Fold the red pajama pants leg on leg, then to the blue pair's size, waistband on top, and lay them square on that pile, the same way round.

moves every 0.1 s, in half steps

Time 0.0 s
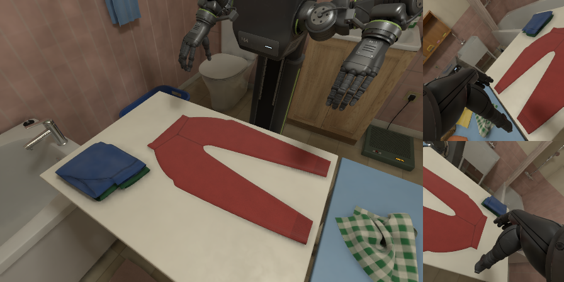C545 R489580419500600500432500427081t513490603i518589604m503590605r489590602l476588586e464510495 L574570356500600500568500574081t513510603i518411604m503410605r489410602l476412586e654531412

R500498503 L500498503
R498500507 L497498506 B500501501
R495500513500502500500 L493498510500502500500 B502502503
R491500522 L486498514 B503504506
R485500531500504500500 L477500519500504500500 B505506509
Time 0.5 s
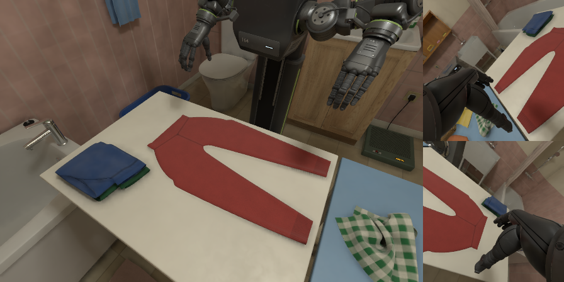C545 R489580418500600500432500426081t513490603i518589604m503590605r489590602l476588586e463510495 L574570356500600500567500574081t513510603i518411604m503410605r489410602l476412586e654531411

R481498541500506500500 L468500525500506500500 B506508511
R479498550500508500500 L463498530500508500500 B508510514
R475498557500508500500 L457498536500508500500 B509511516
R472498563500508500500 L454498539500508500500 B509512517
R469500566500508500500e480500563 L451500541500508500500 B510513518
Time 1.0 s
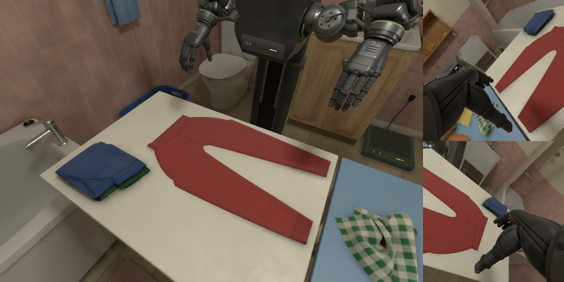C545 R489580417500600500433500426081t513490603i518589604m503590605r489590602l476588586e461510492 L575570355500600500567499574081t513510603i518411604m503410605r489410602l476412586e658531406

R469498569500510500500 L450498543499510501500 B510513518
R470500567500510500500 L451498541500510503500 B510512517
R470500564501508501500 L451498539501510501500 B509511516
R473500562501508501500 L455498537500508500500 B508511515
R475498555 L460498533500506500500 B507510514
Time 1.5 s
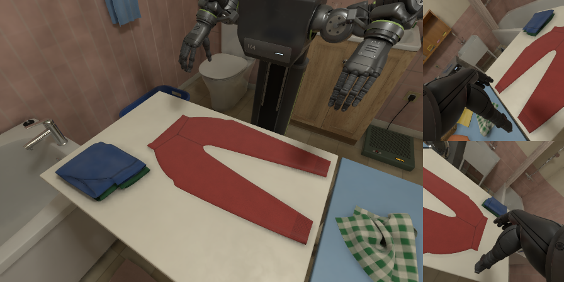C545 R489580418500600499433499426081t513490603i518589604m503590605r489590602l476588586e458512490 L575570356501600500567499574081t513510603i518411604m503410605r489410602l476412586e661529400

R481498546501506499500 L467500529500506500500 B506508511
R484498535 L474498522 B504505508
R488500525500504500500 L481500518 B502503505
hold
L496498507
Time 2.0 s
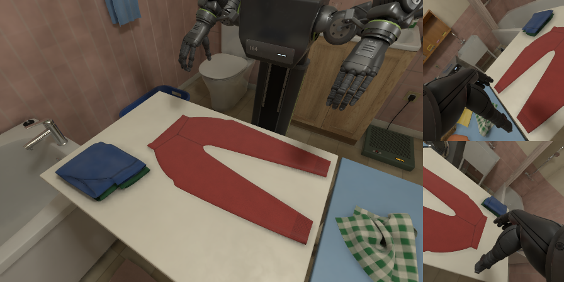C545 R489580419500600500432500426081t513490603i518589604m503590605r489590602l476588586e456514491 L574570357501600500567499574081t513510603i518411604m503410605r489410602l476412586e661525398

hold
hold
hold
hold
hold
R500510500500498500500t500503501i500497501m500497500r500497500l500498501 L503512503500498500500t500497501i500503501m500503500r500503500l500502501
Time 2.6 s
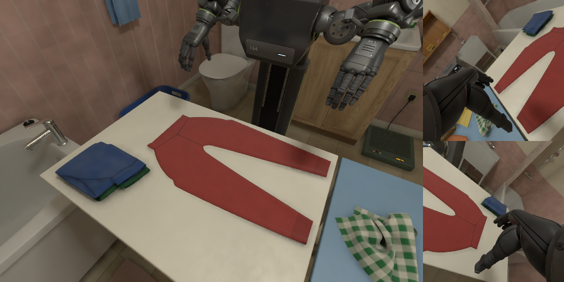C545 R489580419500600500432500427081t513490603i518589604m503590605r489590602l476588586e456514491 L574570357500600500567499574081t513510603i518411604m503410605r489410602l476412586e661525398

R501524499t500509501i500491501m500491500r500491500l500494503 L504528504t500492501i500509501m500509500r500509500l500506503
R502538496500496500500t500512501i500488501m500488500r500488500l500492504 L507546504500496500500t500488501i500512501m500512500r500512500l500508504
R502548493500494500500t500512500i500488500m500488500r500488500 L507558504500494500500t500488500i500512500m500512500r500512500
R502556490500492500500t500511500i500490500m500488500r500488500l501494503 L510568504500494500500t500489500i500511500m500512500r500512500l501506503
R502564490500492500500t500511500i500490500m500488500r500489500l501491502 L510576504500492500500t500489500i500510500m500512500r500511500l501509502
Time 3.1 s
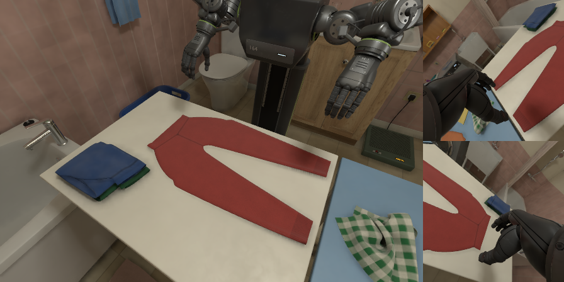C545 R489589417500600500435500424055t513505605i518573606m503573605r490573602l477579590e455516487 L575581357500600501565499576055t513495605i518428606m503427605r490427602l477421590e662528397

R500570489499492499500t500513500i500494500m500496500r500494500l500491502e490528457 L511584506499492501500t500487500i500506500m500504500r500507500l500509502
R502576487499490499500t500502500i500499500m500499500r500499500l500496501 L511590506500492500500t500498500i500501500m500501500r500501500l500504501
R502578487499490499500t500502500i500498500m500499500r500498500l500496500 L513594507500490500500t500496500i500503500m500502500r500502500l500504500
R502580487500490500500t501518497i500489499m500492499 L514598506499490499500t501481496i500512498m500508499
R502580487500490500500t500501500i500498500m500498500l500499500 L514598506499490499500t500499500i500502500m500502500l500501500
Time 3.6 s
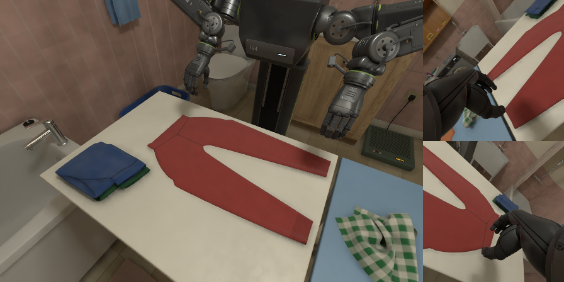C545 R489604414500600500440500420032t513520604i518563605m503566605r490567602l477569592e452523478 L577599357500600501560499580030t513479604i518438605m503435605r490433602l477431592e663535393

R502580487500490500500t500497500m500499500l500499500e491546453 L514596506497490500500t500504500m500501500l500501500
R502576487499490501500e492546455 L513592507500492500500m500498500
R502572490499492501500l500499500e494546459 L513588507500492500500m500499500l500501500
R502566490499492499500e494546465 L511580506500492500500
R502560490499492499500 L510572504
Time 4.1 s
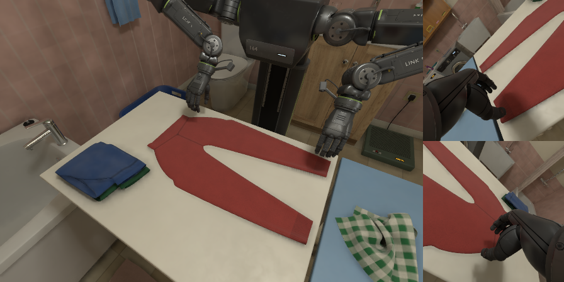C545 R489618412500600500445500417042t513512605i518567606m503566605r490567602l477569592e451532469 L579616358500600501555499583042t513488604i518434606m503433605r490433602l477431592e664548389

R500552492 L508562506499494501500
R500542494500494500500e492542486 L507552504499494499500
R500528497 L506534503
L503516503
hold
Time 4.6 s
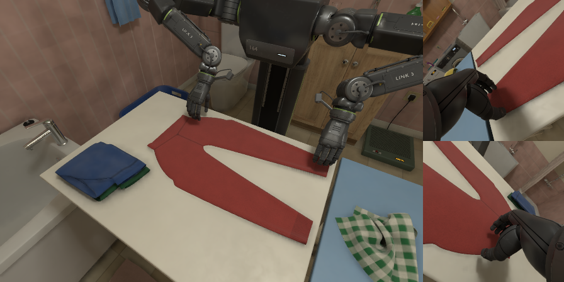C545 R489626410500600500448500415042t513512605i518567606m503566605r490567602l477569592e450539466 L581626358501600500552500585042t513488604i518434606m503433605r490433602l477431592e664556388

R500500503
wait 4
R500498503 L500496503
hold
hold
R500498503
hold
hold
R501502504 L501502501499500501500
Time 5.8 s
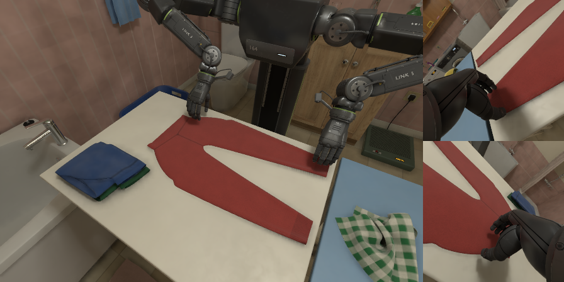C545 R489626410500600500448500415042t513512605i518567606m503566605r490567602l477569592e450539466 L581625358501600500552500585042t513488604i518434606m503433605r490433602l477431592e664556388

R501508507 L501510501500500503500
R503514509497502500500 L501514501
R501516507 L501516501
R501514504 L500514503
R500510503500500500500 L500510503
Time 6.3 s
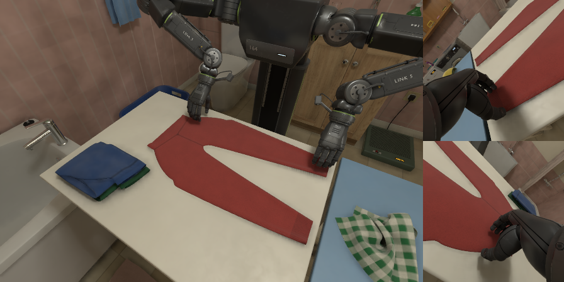C545 R490628411500600499447500415042t513512605i518567606m503566605r490567602l477569592e449542465 L581628358499600500552500585042t513488604i518434606m503433605r490433602l477431592e664557388

R501506501 L500508503
R501506501 L500506503
L500506503
R500506503
L500504503
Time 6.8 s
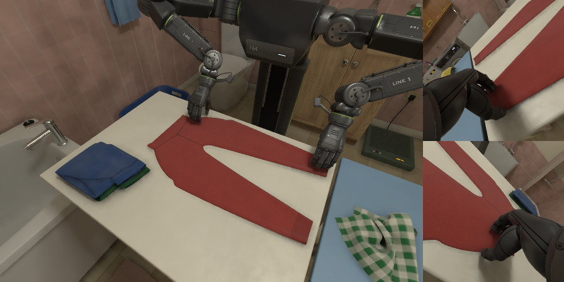C545 R490629411500600500447500415042t513512605i518567606m503566605r490567602l477569592e449543465 L581630358499600500552500585042t513488604i518434606m503433605r490433602l477431592e664559388

R499506501 L501504501
R499504501 L501504501
R499504501 L501504501
R500504503 L500504503
hold
